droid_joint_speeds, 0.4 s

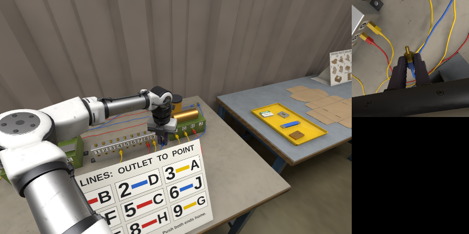R joints -31 109 100 102 -107 -77 -34, 721 -163 124, 1 0 -100, -55 -83 -1, 15. Torso joints 676. Base. Camera 250 -32 631, 74 -30 -61, -37 -93 0

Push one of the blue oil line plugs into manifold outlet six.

[-0.25, -0.08, -0.02, -0.07, 0.07, -0.06, -0.42, 1.00, 0.001, 0.000, 0.000, 0.000]
